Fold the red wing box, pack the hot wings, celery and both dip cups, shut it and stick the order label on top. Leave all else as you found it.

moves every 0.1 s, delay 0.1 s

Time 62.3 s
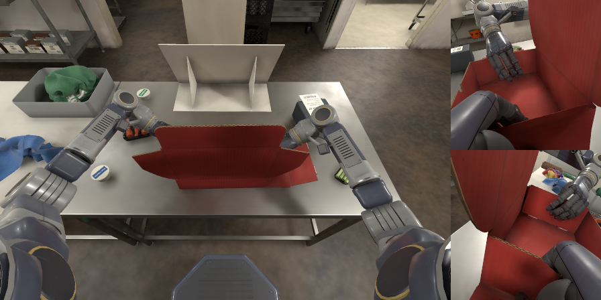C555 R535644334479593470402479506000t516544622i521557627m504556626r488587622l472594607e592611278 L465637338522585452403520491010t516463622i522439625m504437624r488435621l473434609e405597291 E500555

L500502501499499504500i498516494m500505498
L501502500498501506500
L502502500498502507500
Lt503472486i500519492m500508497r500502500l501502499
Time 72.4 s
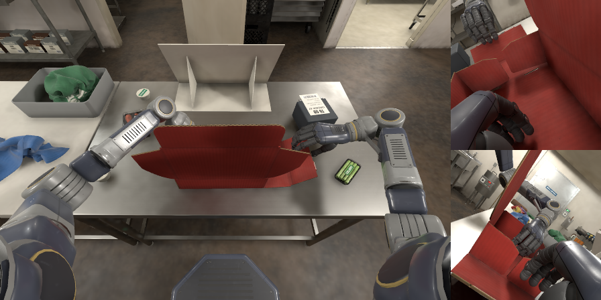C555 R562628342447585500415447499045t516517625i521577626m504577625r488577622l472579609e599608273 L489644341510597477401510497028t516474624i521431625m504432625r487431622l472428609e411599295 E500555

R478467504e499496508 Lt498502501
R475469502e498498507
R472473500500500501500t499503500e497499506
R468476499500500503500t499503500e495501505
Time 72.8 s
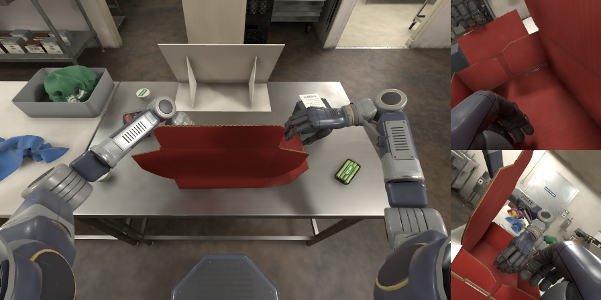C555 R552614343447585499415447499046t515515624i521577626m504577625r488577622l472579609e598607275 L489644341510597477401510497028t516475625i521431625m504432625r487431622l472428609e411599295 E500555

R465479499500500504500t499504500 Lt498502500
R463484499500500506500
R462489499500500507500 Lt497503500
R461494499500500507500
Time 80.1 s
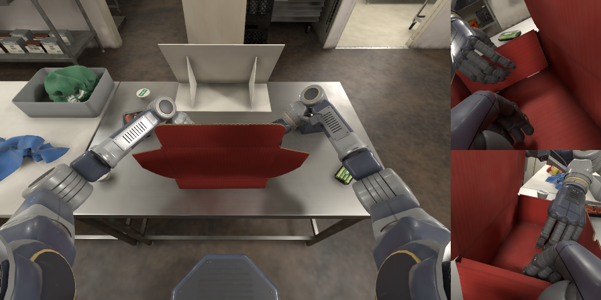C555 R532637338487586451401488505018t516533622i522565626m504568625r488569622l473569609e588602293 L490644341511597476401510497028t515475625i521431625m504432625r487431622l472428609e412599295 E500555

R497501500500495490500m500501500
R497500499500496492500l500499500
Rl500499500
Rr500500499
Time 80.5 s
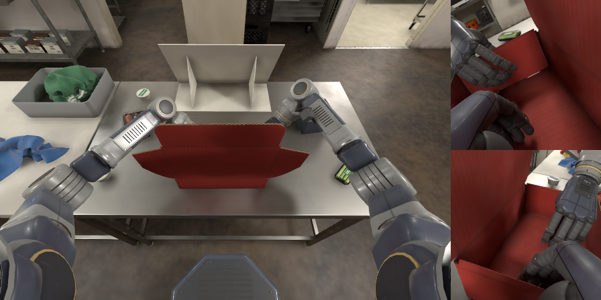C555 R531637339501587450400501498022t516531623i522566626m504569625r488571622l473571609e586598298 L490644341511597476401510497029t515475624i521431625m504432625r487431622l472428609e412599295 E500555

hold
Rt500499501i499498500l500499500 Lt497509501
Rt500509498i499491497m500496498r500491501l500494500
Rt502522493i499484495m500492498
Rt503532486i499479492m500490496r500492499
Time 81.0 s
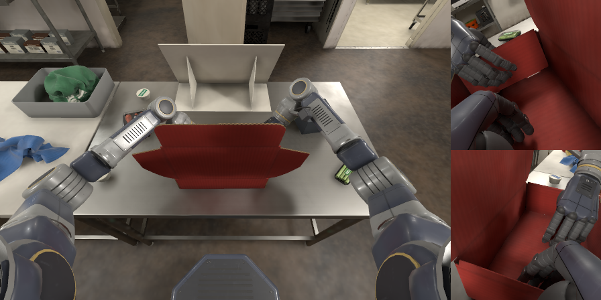C555 R531637338502587450400501498021t516531623i521565626m504569625r488570621l473569609e586598298 L490644341511597476401510497029t515475624i521431625m504432625r487431622l472428609e412599294 E500555

Ri499482494m500493498r500494498
Rt503530486i499482493m500493498r500493498l500497499 Lt497508501
R499499499r501495498
R500499499500501502500r501494498
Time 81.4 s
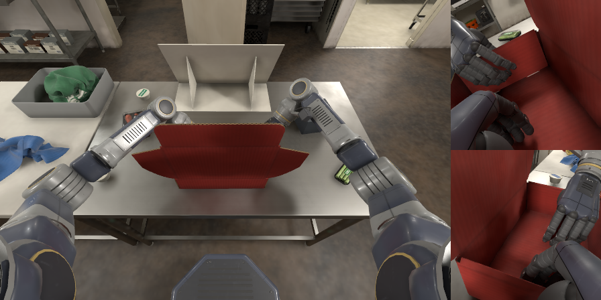C555 R531637338502587450400501498013t516535622i522561625m504564624r487565622l473564609e585598297 L489644341510597476401510497029t515476624i521431625m504432625r487431622l472428609e411599294 E500555

R501499500500502504500i498482493
R502499500500504506500
R502499500500505507500 Lt496507501
R502499500500505508500
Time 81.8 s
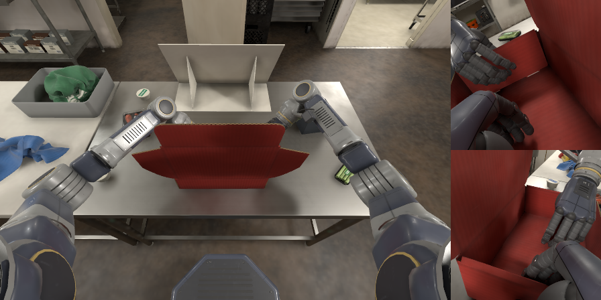C555 R532637338496586450400496501012t516536622i520562625m504564624r488565622l472564609e586600296 L489644341511597476401510497029t515475624i521431625m504432625r487431622l472428609e412599294 E500555

R502499500500506509500t503526488i500481492m501493497
R501499500500505507500
R500500500500503503500
hold
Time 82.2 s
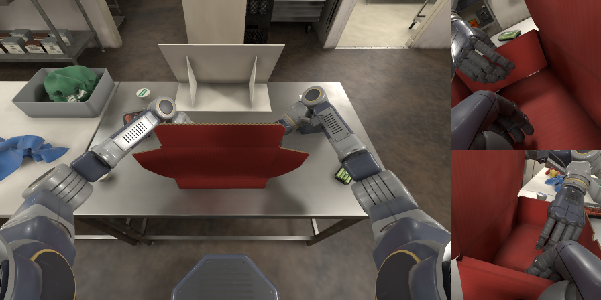C555 R532637338483585450402484507011t515536622i519562625m504564624r488565622l472565609e587603292 L489644341511597476401510497028t515475624i521431625m504432625r487431622l472428609e412599295 E500555

hold
R500501500500503502500
R501502500500504504500
R501502500499504505500
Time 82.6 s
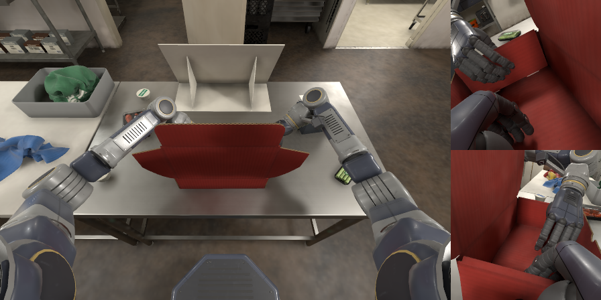C555 R532637338480585451402481508011t515536622i519562625m504564624r488565622l472566609e588604291 L489644341511597476401510497028t515475624i521431625m504432625r487431622l472428609e412599295 E500555

R501502500499504504500
R500502501499502499500
R499502501499500495500
R499501500499499493500 Lt498508501
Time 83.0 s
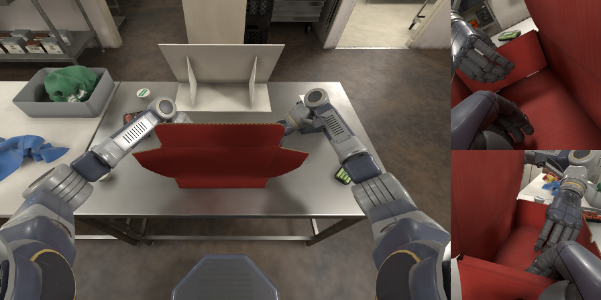C555 R532637339482585451402483507010t516537622i519561625m504563624r488564621l472565609e587603292 L489644341511597477401510497029t514475624i521431625m504432625r487431622l472428609e412599295 E500555

R498501500499498492500
Rt502524489m500494498r500494498l502497500 Lt498507501
hold
R500503500500502502500e502500498
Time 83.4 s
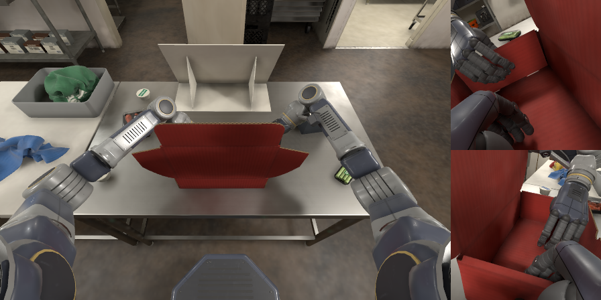C555 R532637338489586451401490504010t516537622i519561625m504563624r488564621l473564609e587602294 L489644341510597477401510497029t515475624i521431625m504432625r487431622l472428609e412599295 E500555

R500505500500502504500e502502497
R500507500 Lt498507501
R499510500499502500500
R499513500i501482493m500496498l500497499
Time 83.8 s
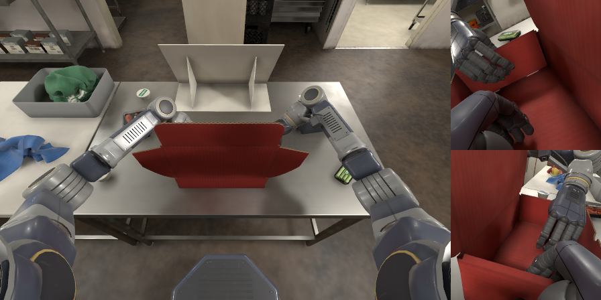C555 R532637339485586451401486505009t516537621i520561625m504563624r487563621l473564609e588602294 L489644341511597477401510497029t514475624i521431625m504432625r487431622l472428609e412599295 E500555

R499516500t503526488m500495498r500497499l499498500 Lt499507501
R499518499
R499519499 Lt500507501
R499519498l500498500
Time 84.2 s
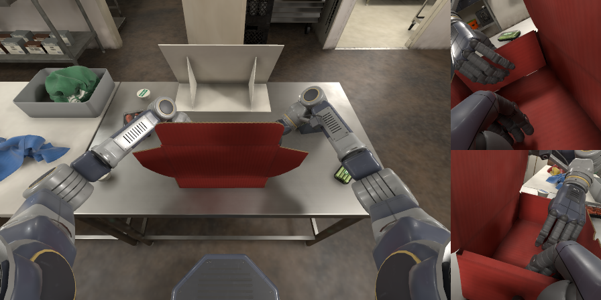C555 R532638340485587454401486504006t520539621i523560624m504561623r487562620l473562609e587602294 L489645342511597477401510497029t513475624i521431625m504432625r487431622l472428609e412599296 E500555

Lt501507502
hold
Lt502506502
hold
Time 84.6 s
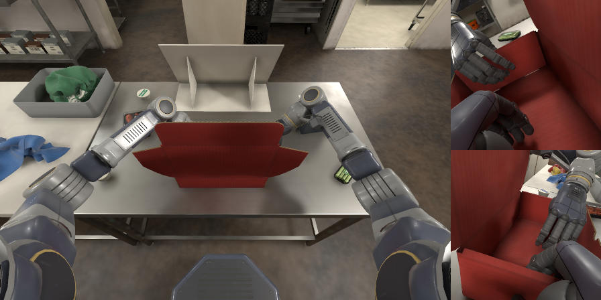C555 R533638340486588454401486504005t520539620i523559624m504561623r487561620l473561609e588602294 L489644342511597477401510497028t514475625i521431625m504432625r487431622l472428609e412599296 E500555

R498518498 Lt502507501
hold
R498513498
R498508498 Lt502507500
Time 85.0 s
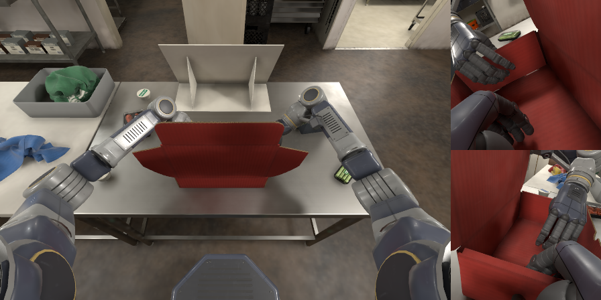C555 R533638340486588454401486504005t520539620i523559624m504560623r487561620l473561609e587602294 L489644342511597477401510497028t514475625i521431625m504432625r487431622l472428609e412599296 E500555

R498505498 Lt502507500
R498503498495503501500 L498506499499499499500
R499503498496504504500 Lt501507501
R499503498497506507500r501498500
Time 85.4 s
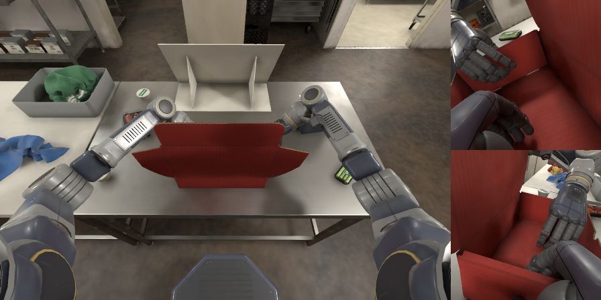C555 R532638339485587453401486505006t519539621i523559624m504561623r487561620l472561609e587602293 L489644341511597477401511496028t516475624i521431625m504432625r487431622l472428609e412599295 E500555

R499503498497506507500
R500503499497505505500t501525488i497485494
R500503499497503501500m500498499
R499503499498502496500
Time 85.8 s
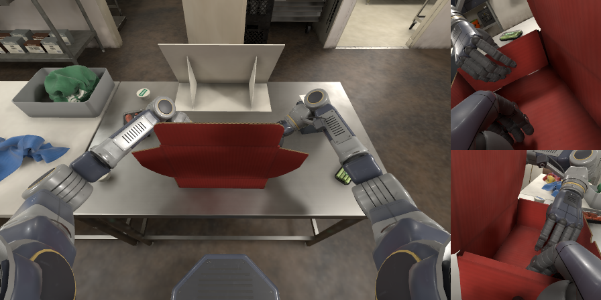C555 R532637339480586452402481506006t518538621i521559625m504560623r488560621l472562609e588604292 L489644341511597477401511496028t515475624i521431625m504432625r487431622l472428609e412599294 E500555

R498503500498500493500r500498500
R497503500498499493500i500484493
Rt502527487i500480492m500493498r500497499l500498499
R498504499498501500500r500496499
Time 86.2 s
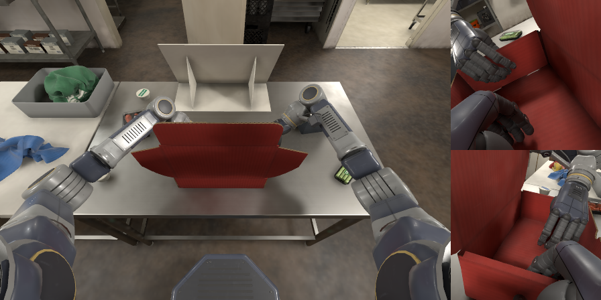C555 R532637339489587452401490504005t518540621i521559625m504560623r488560621l472561609e587602293 L489644341511597477401511496029t515476624i521431625m504432625r487431622l472428609e411599294 E500555

R498506499498502502500
R498509498498502503500t502527486m501494498r500497499
R499512498 Lt502506502
R499514498 Lt502505502
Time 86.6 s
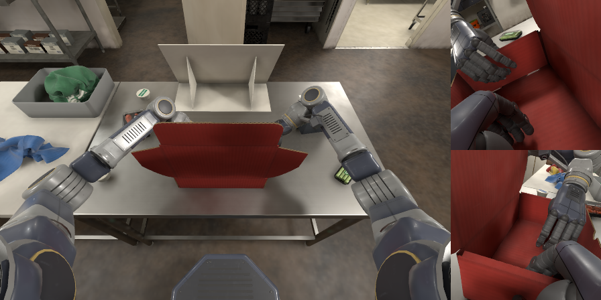C555 R532638339485587453401486505004t519540621i523558625m504559623r488559621l472560609e587603293 L489644342511597477401511496029t514476624i521431625m504432625r487431622l472428609e411599295 E500555

R498516498
R498518498
R498519498 Lt503506501
hold
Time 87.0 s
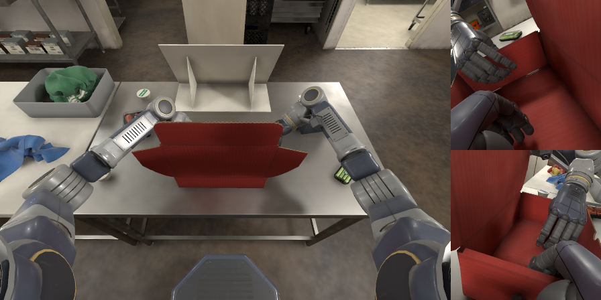C555 R533638340485587454401485504002t521540621i523558625m505558623r488558620l472560609e587603294 L489644342511597477401511496029t514475625i521431625m504432625r487431622l472428609e412600296 E500555

hold
Rt498520492i497485494m500497499r500499500e499503498
R498520497t497514495i497488496m500499500 Lt504506500
R498521497t496511497i497490497r500500501
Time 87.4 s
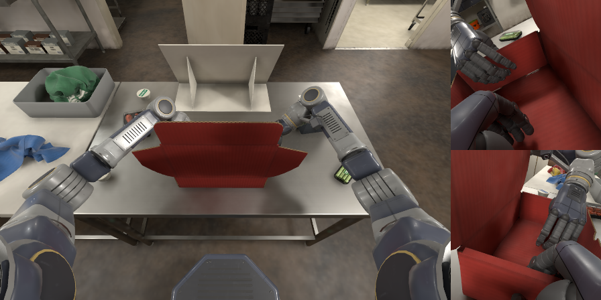C555 R533638340485588454401485504003t521540621i522558625m505558623r488559621l472560609e587602294 L489644342511597477401511496029t514475625i521431625m504432625r487431622l472428609e412599296 E500555

R498521497t496508498i499491497m499500500l500500501
Rt496508498i499493497m500501500 Lt505506501
R499519497t496507498i500494498r500499500 L500505499499500500500
Rt496507498i499495498l501499500
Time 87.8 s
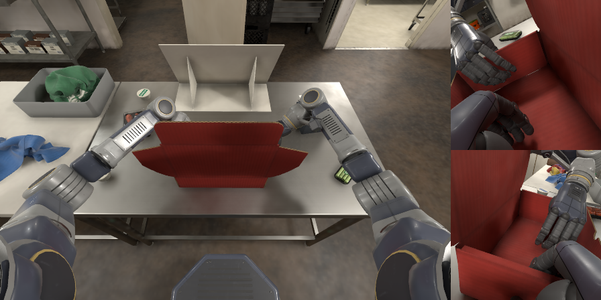C555 R532640340485589456401485504006t520537623i521557625m504559624r488559621l472560609e588603293 L489644342511597477401511496029t515475624i521431625m504432625r487431622l472428609e412600295 E500555

Rt496507498
Rt496506498i500496498m500501500
Ri500496499l501499500 Lt504505501
Rt496506498i500497499 Lt504504501
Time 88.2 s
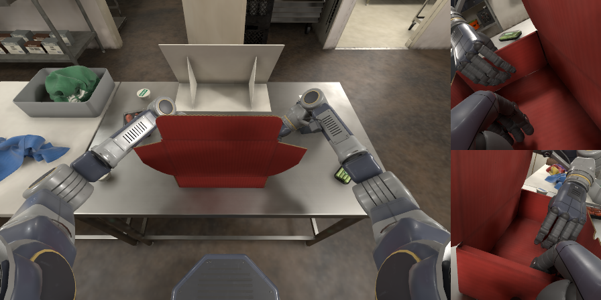C555 R532640341484589458401485504007t520536623i521556624m504560624r488558621l472559609e588603293 L489644342511597477401511497030t515476624i521431625m504432625r487431622l472428609e412599296 E500555

hold
hold
hold
Rt496506498l500499500 Lt502503501
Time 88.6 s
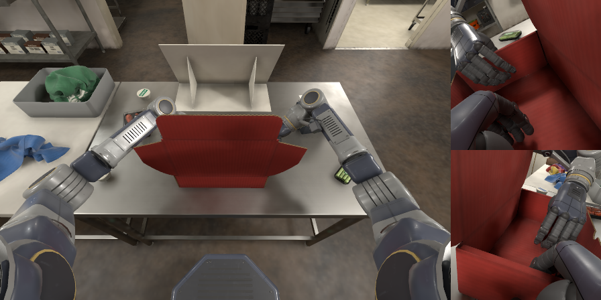C555 R532640340484589458401485505008t520536623i521556624m504560624r488558621l472558609e588603292 L489644342511597477401511497029t516476624i521431625m504432625r487431622l472428609e412599296 E500555

hold
hold
Rt498503499i500499499l501500500 L498492499t502514501i500490500m500490500r500490500l500491500
Rt501500500i500501500l501501500 L497478499t502525500i500482500m500483500r500487501l500482500
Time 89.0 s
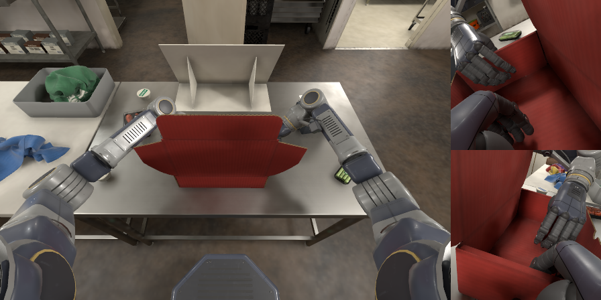C555 R532640340484589458401485505008t519535623i521556624m504560624r488558621l471557609e588603292 L489644342511597477401510497030t517477625i521431625m504431625r487431622l472428609e412599296 E500555

Rt500499500i500502500m500502500r500502500l500502500 L497464500t499522499i500479500m500479500r500481500l500480498
R501514496t500497500i500503500m500503500r500503500l500503500 L496457499t497512499m500485500r500485500e490482506
R501509497493500499500t500496500i500504500m500505500r500505500l501503500 L491457499t497502500i500493500r500490499e488481505
R501503498496500500500t499493501i500509501m500506501r500510500l501509500 L483461499500500499500t498499500e486484500
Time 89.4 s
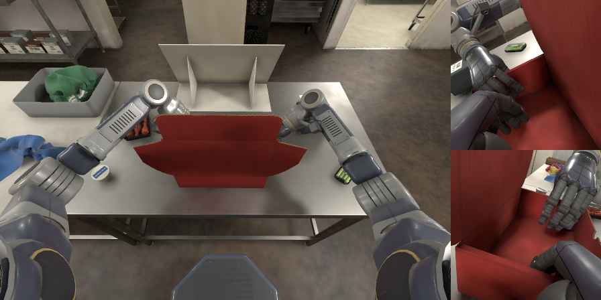C555 R532640340484590459401485505013t520533623i521559624m504562624r488560621l471559609e588604292 L487628341511597477401511496075t516500624i521410625m504410625r487410622l473410609e409595297 E500555

R500498498497500500500t497494501i500508501l501511500 L470473499
R499494498498499500500t496495501i500507501m500503501l501510500 L457485498501500498500
R498492501501498496500l501506500 L451492497501499497500
R498492505505498491500t498498500l500502500 L450494497501499497500e481498479
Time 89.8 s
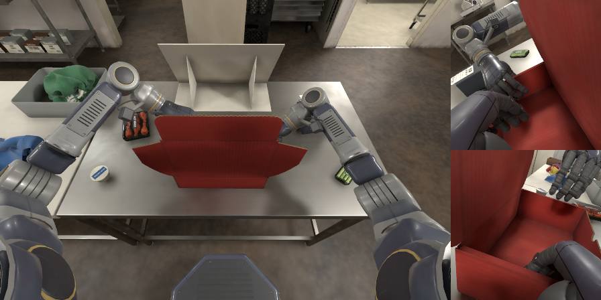C555 R532639340485590460401486503026t517526624i521568625m504568625r488569621l472571609e589604290 L472617340514597478401513496075t515498624i521408625m504408625r487408621l473410609e401590291 E500555

R498492507507497489500m500501500 L450494497502499499500e482495481
R498493508508497488500 L450494497502498500500e484496481
R498493509509497488500 L451494496503496502500e484496480
R498493508510496488500 L452494495504493504500e484495477
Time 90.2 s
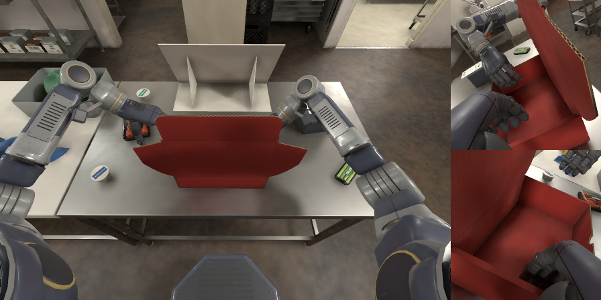C555 R532635345506596472400506498029t515525624i521568625m504569625r488569621l472572609e589597296 L447614339516597483401515492075t515498624i521408625m504408625r487408621l473410609e391589279 E500555

R498493507509496488500 L452495493505491506500e484495474
R498494506508497490500 L452495492506489507500e485496471
R499497503505499494500 L453495492506488508500e487496471
L455495492506489508500e489495473
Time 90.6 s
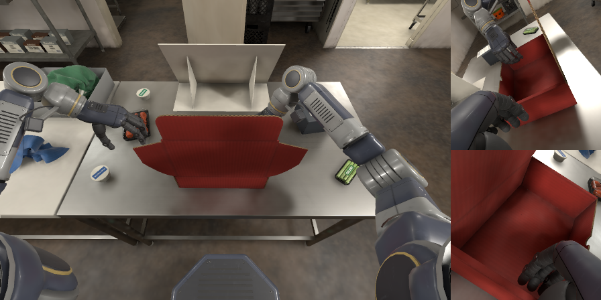C555 R532633348521596483402521495029t515525624i521568625m504569625r488569621l472572609e589593299 L425612337508599493403507477075t515498624i521408625m504408625r487408621l473410609e384588266 E500555

L462496493505490507500e492496477
L471496494504492506500e495497483
L484498497e497498492
L496499499501499501500
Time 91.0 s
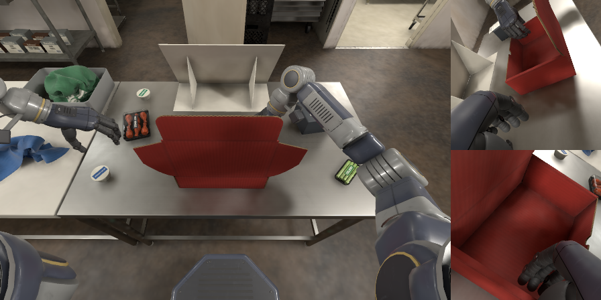C555 R532633348521596483402521496029t515525624i521568625m504569625r488569621l472572609e589593299 L411611335501600500406501466075t515498624i521408625m504408625r487408621l473410609e381586258 E500555

R501499500
hold
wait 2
R501501498 L502500499
R502501498 L503500499
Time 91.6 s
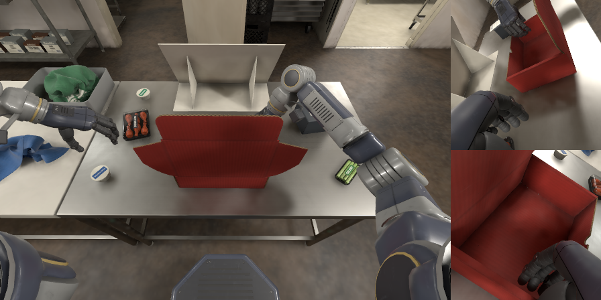C555 R532632348521596483402521496029t515525624i521568625m504569625r488569621l472572609e589593300 L411610335501600500406501466075t515498624i521408625m504408625r487408621l473410609e381586258 E500555

hold
hold
hold
R500500500500501500500t500504500i500495500m500496500r500496500l500495500
R500500500500502500500
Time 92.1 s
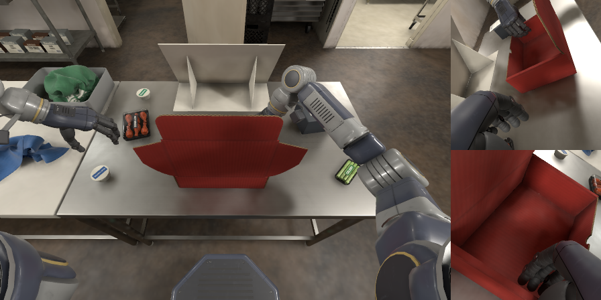C555 R532633348521596483402521496029t515525624i521568625m504569625r488569621l472572609e589593299 L412611335501600500406501466075t515498624i521408625m504408625r487408621l473410609e381586258 E500555

R501499500t500504500i500494500m500496500r500496500l500495500
Rt499504500i500494500m500496500r500496500l500494500
Rt499504500i500494500m500496500r500496500l500494500
Ri500494499m500496500r500496500l501494500
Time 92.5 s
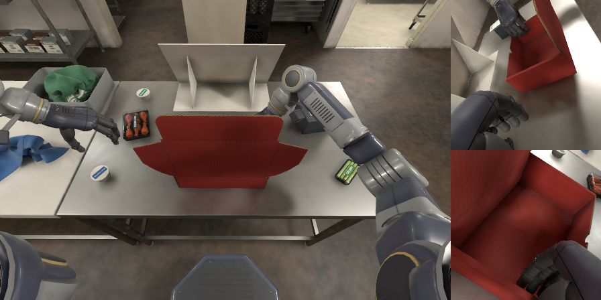C555 R532633348521596483402521497017t515530624i521561626m504563625r488564621l472564610e589593299 L412611335501600500406501466075t515498624i521408625m504408625r487408621l473410609e381586258 E500555

Rt500504500i500494499m500496500r500496500l501494500
Rt500504500i500494500m500496500r500496500l500494500
R502500496500503500500t500504500i500501500m500496500r500496500l500494500
R503500491500507500500t500499500m500496500r500496500l500495500
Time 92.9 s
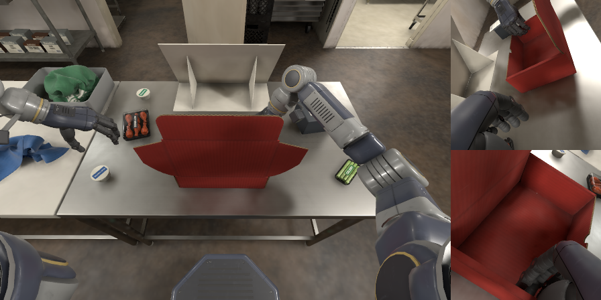C555 R532633348521596483402521497010t515533624i521556626m504559625r488559621l472558610e589593299 L412611335501600500406501466075t515498624i521408625m504408625r487408621l473410609e381586258 E500555

R503500487500510501500m500496500r500496500
R503500483500513501500t501504499i500497500m499500500r500494500
R504500481500515500500t502512497i500494499m500501500l500500499e512512479
R503500479500517499500t502514496i499493498m500500499r500499499e512512478
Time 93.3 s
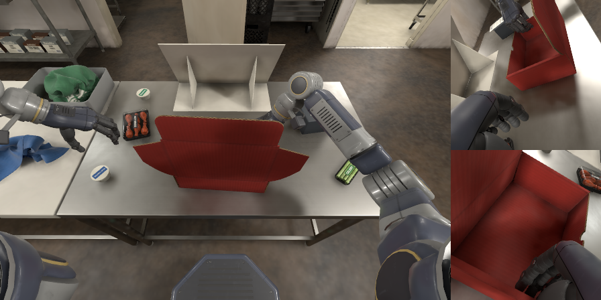C555 R533633342517596480403520515010t514531625i521557626m504556625r488555622l472553610e594599291 L412611335501600500406501466075t515498624i521408625m504408625r487408621l473410609e381586258 E500555

R501501479500518500500t502514496i499495498r500497499
R499501478500518500500i499495498
R498500478499518500500t502514496i500494498m500498499r500497499
R497500479499518500500t502515495i500493498r501496498
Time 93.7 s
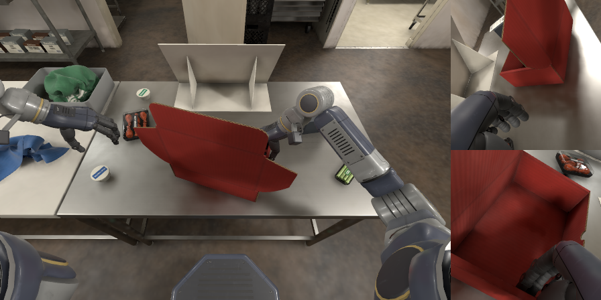C555 R533633334512596477409520537006t514534624i521554625m504556625r487555622l472554609e597604282 L412611335501600500406501466075t515498624i521408625m504408625r487408621l473410609e381587258 E500555

R495500480500517500500
R494500480500517500500
R493500481500518500500r500497499e497512482
R492501482500518500500
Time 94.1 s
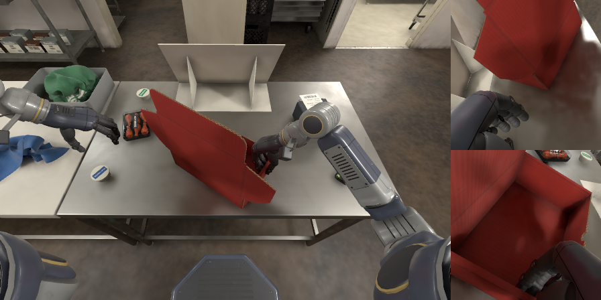C555 R530633324504596474425520563006t514534624i521554625m504556624r488555622l472554609e596612271 L412611335501600500406501466075t515498624i521408625m504408625r487408621l473410609e381587258 E500555

R490500482499518500500
R489500482499517500500
R488501484500517499500
R487501485500518499500
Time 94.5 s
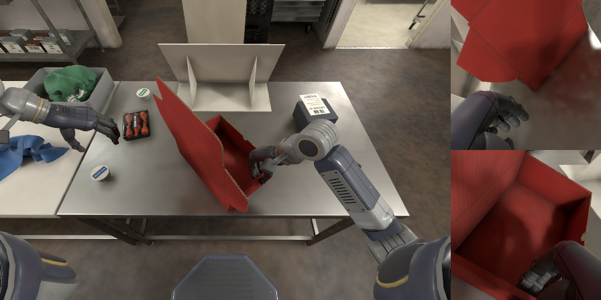C555 R525633318497596474442520579006t514534624i521554625m504556624r487555622l472554609e592617265 L412611335501600500406501466075t515498624i521408625m504408625r487408621l473410609e381586258 E500555

R486500485499518500500
R485500486499518500500
R484500488500517500500
R484500490500517500500
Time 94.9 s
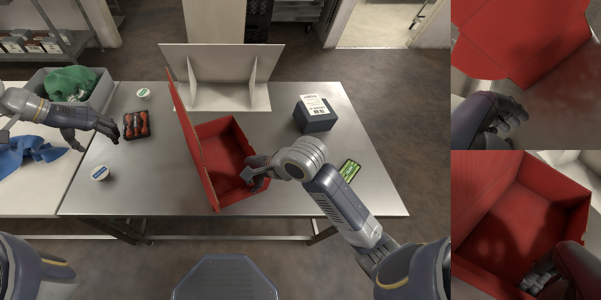C555 R519633312491596475466521592006t514534624i521554625m504556624r487555622l472554609e586621262 L412611335501600500406501466075t515498624i521408625m504408625r487408621l473410609e381586258 E500555

R485500491500516500500
R487500492500514500500
R490500495500511500500
R492500497500508500500
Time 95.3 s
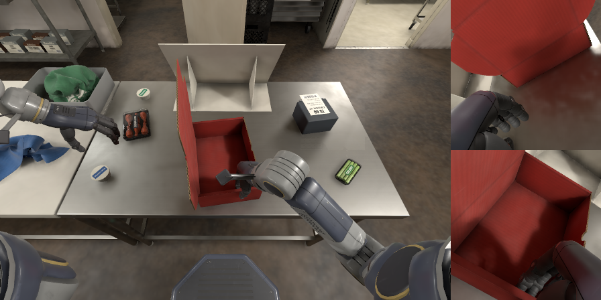C555 R512633308485596478489520597006t514534624i521554625m504556624r487555622l472554609e579624264 L412611335501600500406501466075t515498624i521408625m504408625r487408621l473410609e381586258 E500555

R496500498500505500500
hold
hold
Rt501511497i499495498m500499500
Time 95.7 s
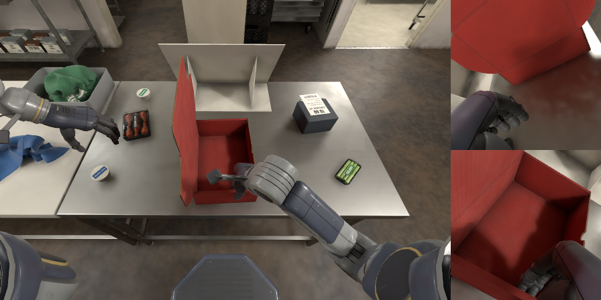C555 R509633308483596480497520598007t514533625i521554625m504556625r487555622l472554609e576624265 L412611335501600500406501466075t515498624i521408625m504408625r487408621l473410609e381586258 E500555

Rt500504499i500498499r500499500
Rt500499500i500501500m500501500r500501500l500501500
Rt500498500i500502500m500502500r500502500l500502500
Rt500497500i500504500m500504500r500504500l500503500
Rt500496500i500504500m500505500r500505500l500505500
Rt501491500i500513500m500510500r500512499l499514500
R501500499t501494500i500511500l500511500
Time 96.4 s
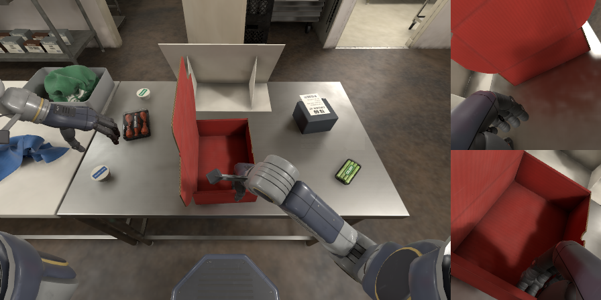C555 R509633308483596479497520598013t514530625i521558625m504560625r487559622l473557609e576624265 L412611335501600500406501466075t515498624i521408625m504408625r487408621l473410609e381586258 E500555

Rm500506501
Rl500506500
Rm500501500
Rl500503500
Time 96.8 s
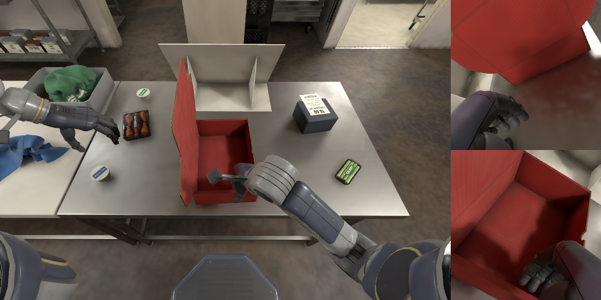C555 R509633308483596479497520598029t515524625i521569625m504568626r487569621l473570609e576625265 L412611335501600500406501466075t515498624i521408625m504408625r487408621l473410609e381586258 E500555

hold
hold
R501497499
R501486499e501493517
R501474500500499500500e500488530
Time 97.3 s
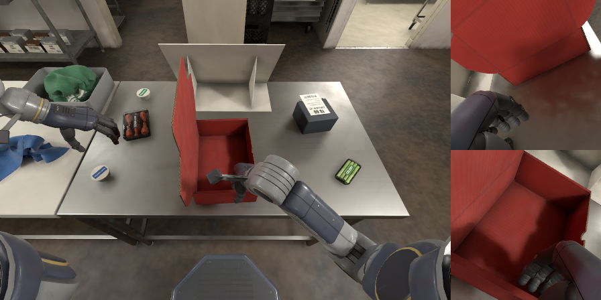C555 R509632307483596479497520598029t515524625i521569625m504568625r487569621l473572609e576624265 L412611335501600500406501466075t515498624i521408625m504408625r487408621l473410609e381586258 E500555

R502472504500493500500e501488531
R504478508501487501500e506488522
R505488510502484501500
R506497511502483501500
